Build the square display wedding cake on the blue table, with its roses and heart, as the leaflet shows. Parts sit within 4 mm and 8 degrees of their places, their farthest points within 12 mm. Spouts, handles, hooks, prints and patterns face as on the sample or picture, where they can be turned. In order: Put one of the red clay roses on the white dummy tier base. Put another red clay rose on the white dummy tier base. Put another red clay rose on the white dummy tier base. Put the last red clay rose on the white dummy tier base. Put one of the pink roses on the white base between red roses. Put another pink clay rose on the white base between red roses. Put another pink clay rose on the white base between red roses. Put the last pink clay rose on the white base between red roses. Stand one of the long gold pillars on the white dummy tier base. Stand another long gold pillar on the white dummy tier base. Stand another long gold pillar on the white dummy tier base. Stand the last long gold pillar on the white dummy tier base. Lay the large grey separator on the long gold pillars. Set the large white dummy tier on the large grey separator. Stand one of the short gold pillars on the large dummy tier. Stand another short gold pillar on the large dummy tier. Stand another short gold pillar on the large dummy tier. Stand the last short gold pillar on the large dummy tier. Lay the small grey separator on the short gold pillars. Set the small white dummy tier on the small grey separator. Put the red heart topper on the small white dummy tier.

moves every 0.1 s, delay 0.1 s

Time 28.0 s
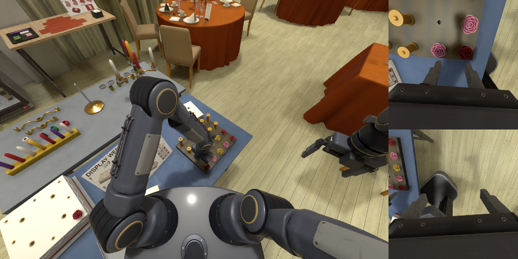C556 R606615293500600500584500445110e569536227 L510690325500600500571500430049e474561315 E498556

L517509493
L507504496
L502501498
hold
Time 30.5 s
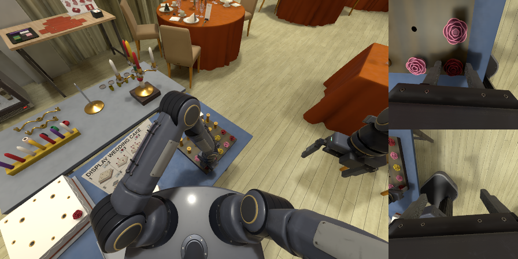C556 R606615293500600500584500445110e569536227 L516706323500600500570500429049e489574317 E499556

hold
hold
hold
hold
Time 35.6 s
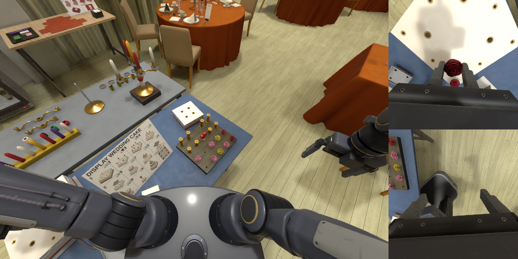C556 R606615293500600500584500445110e570536227 L336668251500600500490500599034e389553267 E499556

L488516441499487500500
L490514448499492501500
L493511457
L495508469
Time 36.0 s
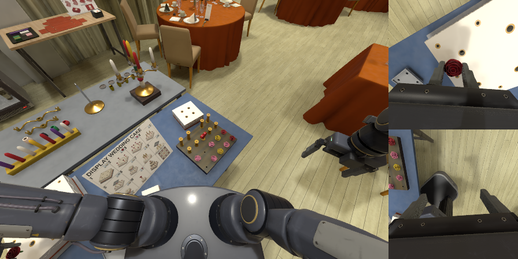C556 R606615293500600500584500445110e570536227 L331675227500600500471500596034e379563258 E499556

L497505481
L499502491500500500500
hold
hold
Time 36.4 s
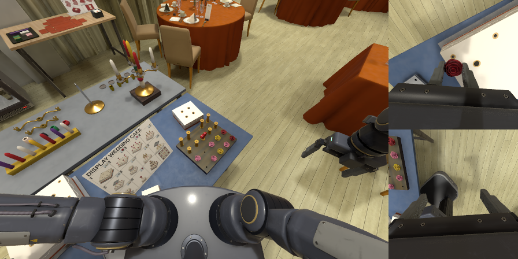C556 R606615293500600500584500445110e570536227 L330678217500600500471500596034e376568253 E499556

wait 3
L502499501
hold
L502499501
hold
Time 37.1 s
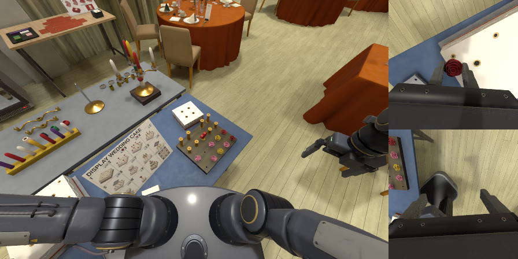C556 R606615293500600500584500445110e570536227 L330678217500600500471500596034e377567253 E499556

hold
L500504500
L500508500
L501512500
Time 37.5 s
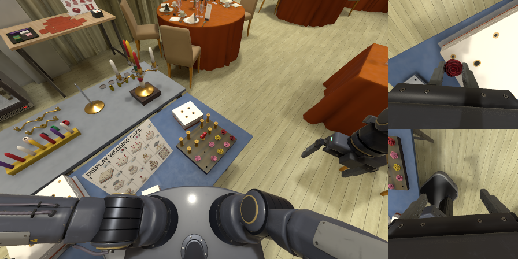C556 R606615293500600500584500445110e570536227 L330679217500600500471500596034e376568253 E499556

L501512499
L501512499
L500510500
L501510501
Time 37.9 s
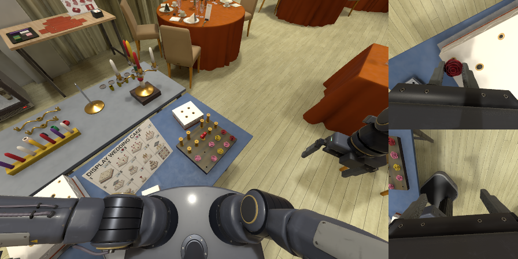C556 R606615293500600500584500445110e570536227 L330684217500600500471500596034e375571253 E499556

L501510501
L501511500
L501511500
L501510500
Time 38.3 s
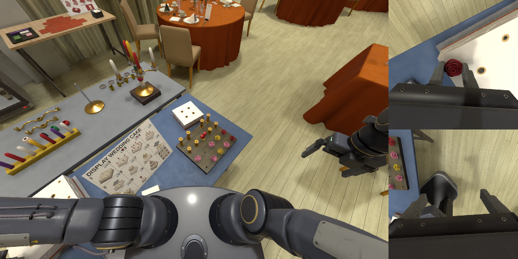C556 R606615293500600500584500445110e570536227 L330688217500600500471500596034e373574252 E499556

L501507500
L501504500
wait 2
L501502500
L501500500500500500515
L501499500
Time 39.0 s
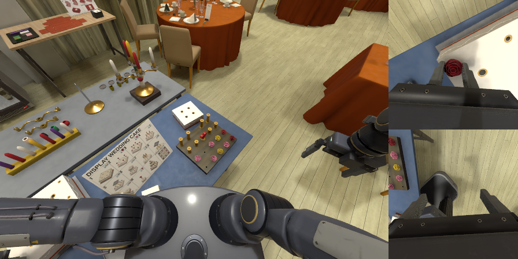C556 R606615293500600500584500445110e570536227 L329690217500600500471500596034e372575252 E498556

hold
hold
L501499500
hold
